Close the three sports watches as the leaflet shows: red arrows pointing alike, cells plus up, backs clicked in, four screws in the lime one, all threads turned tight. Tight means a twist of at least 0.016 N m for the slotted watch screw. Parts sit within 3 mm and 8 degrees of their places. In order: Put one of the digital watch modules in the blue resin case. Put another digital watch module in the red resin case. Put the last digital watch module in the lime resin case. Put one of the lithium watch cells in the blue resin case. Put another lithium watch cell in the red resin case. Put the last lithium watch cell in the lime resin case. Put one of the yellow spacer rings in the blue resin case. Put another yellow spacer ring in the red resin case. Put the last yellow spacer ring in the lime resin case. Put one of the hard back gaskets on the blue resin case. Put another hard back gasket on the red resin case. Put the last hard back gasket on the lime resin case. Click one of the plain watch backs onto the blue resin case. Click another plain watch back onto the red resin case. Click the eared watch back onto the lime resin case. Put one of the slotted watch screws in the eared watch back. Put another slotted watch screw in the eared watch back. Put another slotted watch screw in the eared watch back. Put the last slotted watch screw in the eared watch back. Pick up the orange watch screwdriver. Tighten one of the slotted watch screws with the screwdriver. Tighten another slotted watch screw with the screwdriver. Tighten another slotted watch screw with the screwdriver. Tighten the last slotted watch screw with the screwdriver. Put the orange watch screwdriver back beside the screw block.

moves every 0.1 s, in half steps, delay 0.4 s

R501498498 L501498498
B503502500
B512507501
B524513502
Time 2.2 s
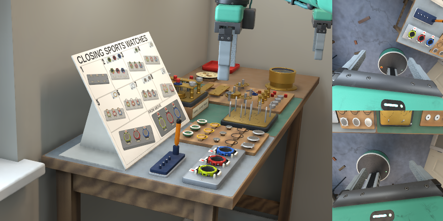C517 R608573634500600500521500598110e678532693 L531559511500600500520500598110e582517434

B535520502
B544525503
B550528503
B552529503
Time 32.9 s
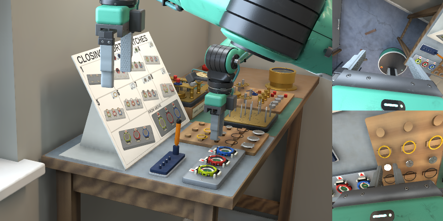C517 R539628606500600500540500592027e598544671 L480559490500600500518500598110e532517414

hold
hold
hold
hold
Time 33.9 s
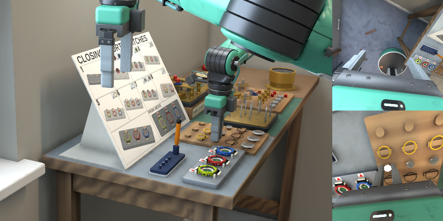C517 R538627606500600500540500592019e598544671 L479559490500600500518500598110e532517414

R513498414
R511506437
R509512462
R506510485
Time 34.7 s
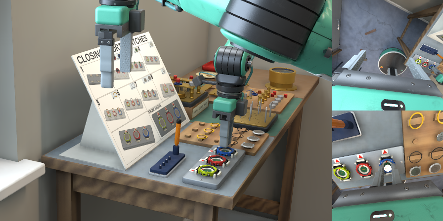C517 R542624583500600501540499592019e582541661 L479559490500600500518500598110e532517414

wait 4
R503506499500498500500
R503512499
R501512498
R500508500
hold
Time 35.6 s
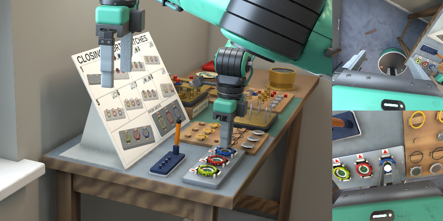C517 R542625583500600500539500592019e582542661 L480559490500600500518500598110e532517414

hold
R503498499
hold
hold
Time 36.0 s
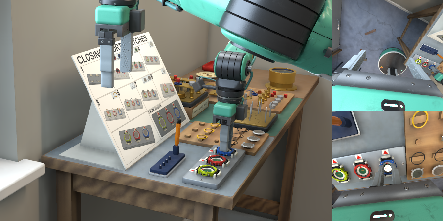C517 R542626583500600500539500592019e582543661 L480559490500600500518500598110e532517414

hold
R500498500500500500508
hold
hold
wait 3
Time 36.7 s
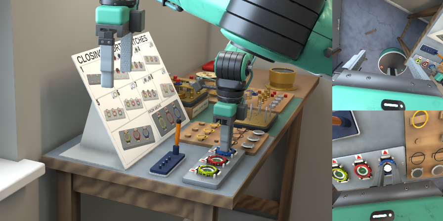C517 R542626583500600500539500592027e582543661 L480559490500600500518500598110e532517414

R503496499
R503496499500500500473
R502496501
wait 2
R503500499
R503506499
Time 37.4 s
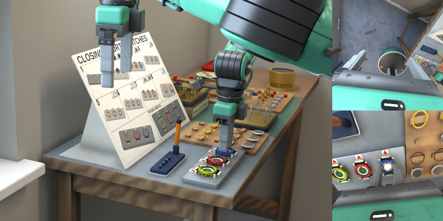C517 R542626583500600500539500592011e582543661 L480559490500600500518500598110e532517414

R503512499
R500508500
R499502502
R499504502
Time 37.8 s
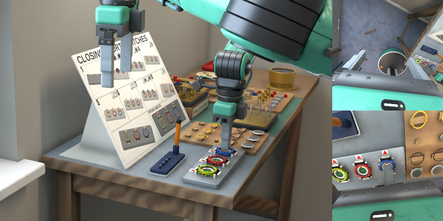C517 R542626583500600500539500592000e582543661 L480559490500600500518500598110e532517414

R500506500
hold
hold
R501500498
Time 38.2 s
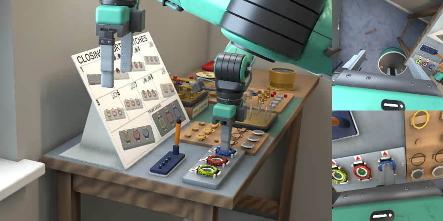C517 R542628583500600500539500592000e582543661 L480559490500600500518500598110e532517414

R502492501
R502478508
R504468522
R507472553
R510484584500500500527
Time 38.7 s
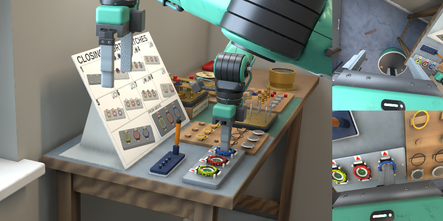C517 R542627583500600500539500592000e582543661 L479559490500600500518500598110e532517414

R509494603e587504543
R509498608e589506539
R509502601e581510531
R509508586
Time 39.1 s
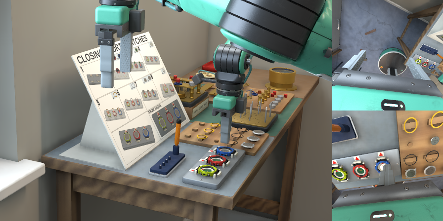C517 R543622594500600500539500592010e593542668 L480559490500600500518500598110e532517414

R505516557
R502522528
R500514510
R502504501
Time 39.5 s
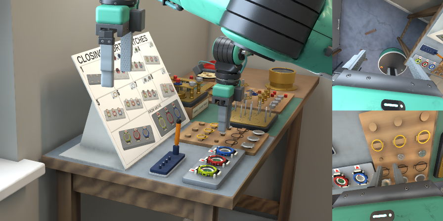C517 R544623614500600499539500592027e611544675 L480559490500600500518500598110e532517414

hold
hold
hold
hold
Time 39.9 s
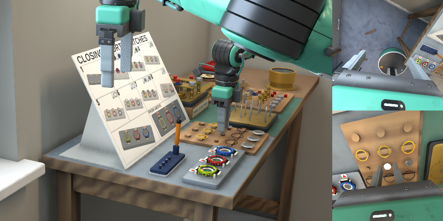C517 R544626620500600500539500592027e613546676 L479559490500600500518500598110e532517414

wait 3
R502504497
R502510497
R501510498
R501506498
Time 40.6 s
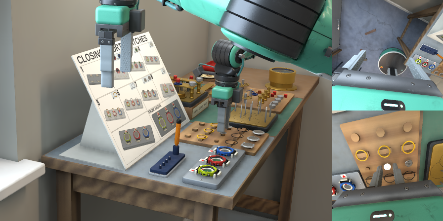C517 R544626620500600500539500592027e613546676 L480559490500600500518500598110e532517414

R501502498
hold
R503498499502500501490
hold
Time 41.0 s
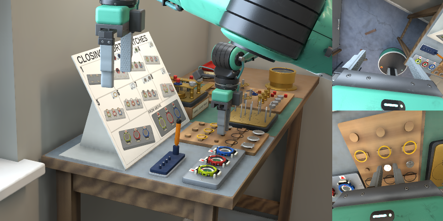C517 R544628619500600500539500592027e612547676 L479559490500600500518500598110e532517414

hold
hold
hold
hold
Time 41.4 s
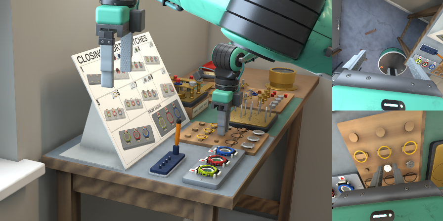C517 R544629619500600501539499592019e612547676 L480559490500600500518500598110e532517414

R499482494
R499468484
R494466459
R489472432e442480482
R486484411e422478473
R486494401e408484461
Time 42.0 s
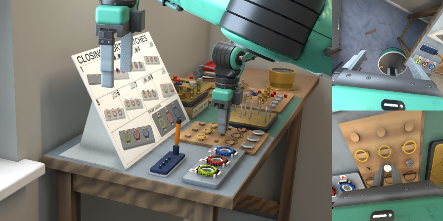C517 R544625618500600501539500592019e612546676 L480559490500600500518500598110e532517414

R484498399e405490455
R482496398e406492450
R484498399497502501500e411492446
R484500402
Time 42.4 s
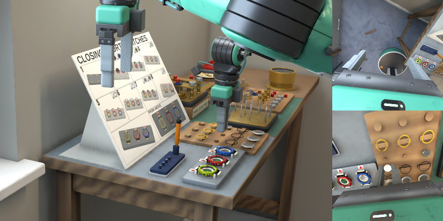C517 R541622598500600501539499592019e597542670 L479559490500600500518500598110e532517414

R488502412
R489502424
R493508447
R497512469
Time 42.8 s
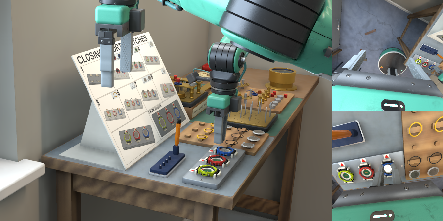C517 R537622577500600500540500592019e578540658 L480559490500600500518500598110e532517414

R499506487
hold
R503498499
hold
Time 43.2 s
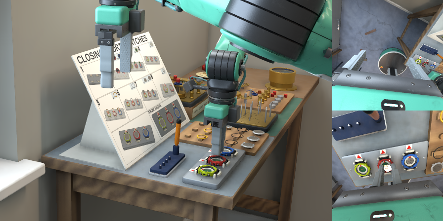C517 R535624567500600500540500592019e568541649 L479559490500600500518500598110e532517414

hold
hold
R502500501
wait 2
R502498501
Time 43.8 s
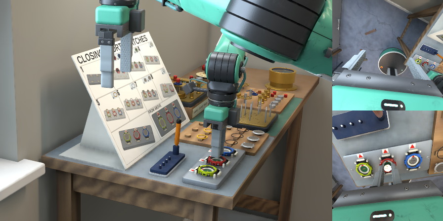C517 R535624567500600500540500592019e567541649 L479559490500600500518500598110e532517414

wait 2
R503506499
R503512499
R503512499500498500500
R500506500
R500502500
hold
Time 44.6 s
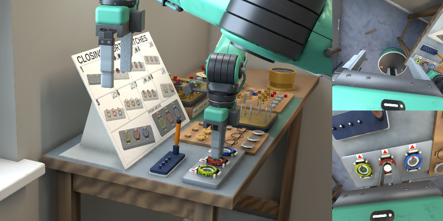C517 R535626567500600500540500592019e567542649 L480559490500600500518500598110e532517414

hold
R503500499500500500508
hold
hold
hold
